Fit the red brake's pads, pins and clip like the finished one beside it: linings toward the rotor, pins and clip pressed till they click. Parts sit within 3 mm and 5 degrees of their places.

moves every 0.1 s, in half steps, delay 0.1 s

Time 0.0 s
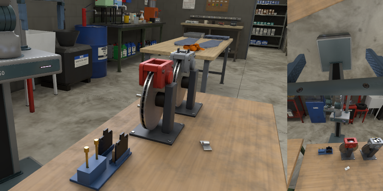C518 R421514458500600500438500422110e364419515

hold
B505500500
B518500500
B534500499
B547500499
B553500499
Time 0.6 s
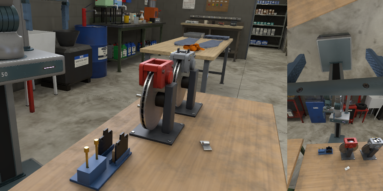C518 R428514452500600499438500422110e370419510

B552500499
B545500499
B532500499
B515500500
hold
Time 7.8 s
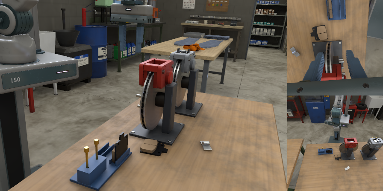C518 R491527444500600500407500536054e425433493

R536596475512446505540
R540608478515426506529
R540614478516416507500
R541616479516414507500
R540618485517414506500
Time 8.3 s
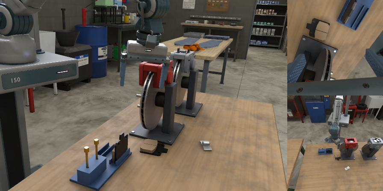C518 R500554438490599509403493476110e440452479

R537620488517414506500
R534620495517414506500
R529616502515416506500
R523600508514428504500
R517580514511442503500
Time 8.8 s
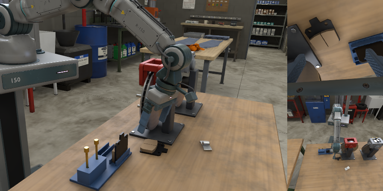C518 R509586436475596511448496415110e454485467

R511554512506462503500
R506532510504476503500
R503514505
hold
R500498500500500500500
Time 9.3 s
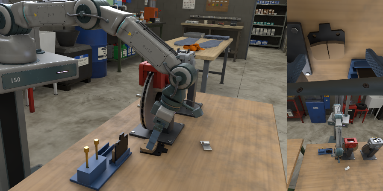C518 R512596439470595508472500404110e458501468

hold
hold
R494514501
R489530501
R486538503
R488536502
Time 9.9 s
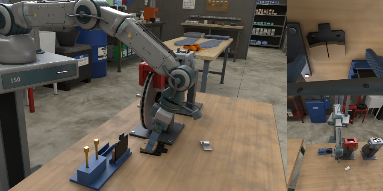C518 R510599439470595509472500404110e458502468

R492524502
R496512500
R498502501
hold
hold
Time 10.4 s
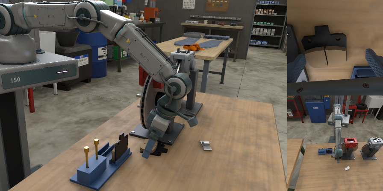C518 R509604439470595509472500404109e458503467

R498502501500500500460
R498502501500500500460
R500502500498500501460
R501500497498500501460
R502500499500500500490
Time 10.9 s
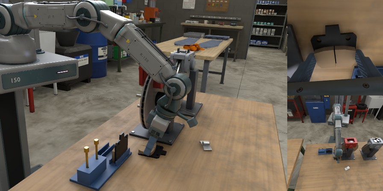C518 R509605440470595509472500404071e458503467

R500500500500500500490
R500498500500500500490
hold
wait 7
R499482498
R498466497
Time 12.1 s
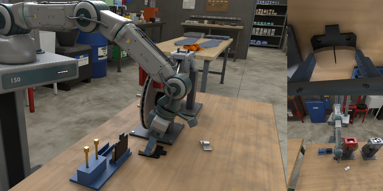C518 R509605440470595509472501404071e458503467

R498448492499500498500
R493436488497500495500
R491416480492500482500
R484404475489502467500
R472402474485502453500
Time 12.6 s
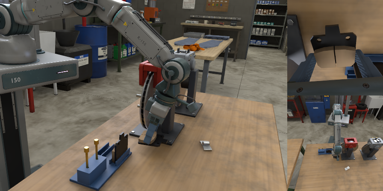C518 R508591437476597506472499404071e455487467

R461408476481504446500
R445422480479504443500
R432436485481502442500
R418458488481502442500
R411478492479504443500
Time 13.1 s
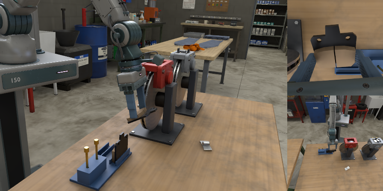C518 R496569431525596490469498405071e430448466

R410504495479504441500e393490420
R420526496479502441500e419536396
R440552499480502440500e450590374
R460570497480504440500
R477574497482504444500
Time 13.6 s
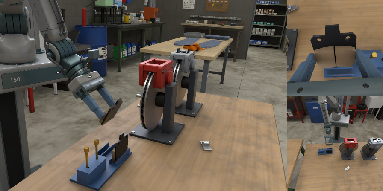C518 R475572430569567472465497406071e406450444

R486568496484502451500
R494550497487502464500
R497532499492502477500
R500514500
R500504500498500497500
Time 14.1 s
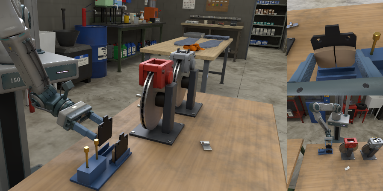C518 R471587429588532464462499407071e404486422

hold
hold
R500510500
R501520502
R501528502499502498500
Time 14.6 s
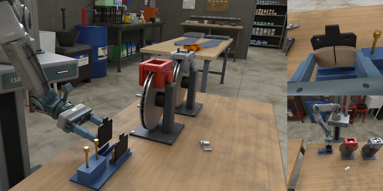C518 R472589429588531464462499407071e404489422

R501530502
R499528503
R500524500
R500518500
R500512500
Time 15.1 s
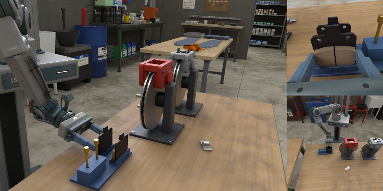C518 R472596429588530463462499408071e406497421

hold
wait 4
R500500500
R500502500
hold
hold
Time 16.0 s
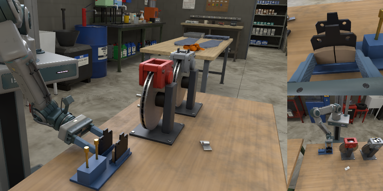C518 R472598429588530463462499408071e406499420

R500500500500500500500
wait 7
R500500500500500500519
hold
hold
hold
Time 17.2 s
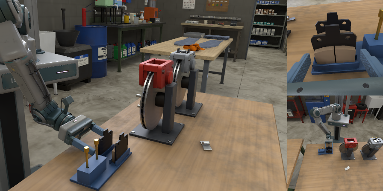C518 R472598429588530463462500408090e406499420

R498498501
R489486504
R481472506503502505500
R479452507512504521500
R482438505523506537500e488346541
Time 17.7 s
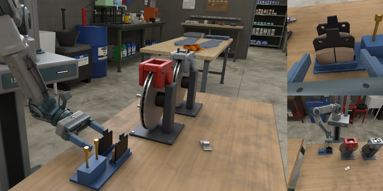C518 R469594430587534463461500408090e405496420

R486432503531508551500e471318562
R486432503536508560460e471312592
R497440502539510561460e501334616
R515452498537512557462
R527462492536516553500
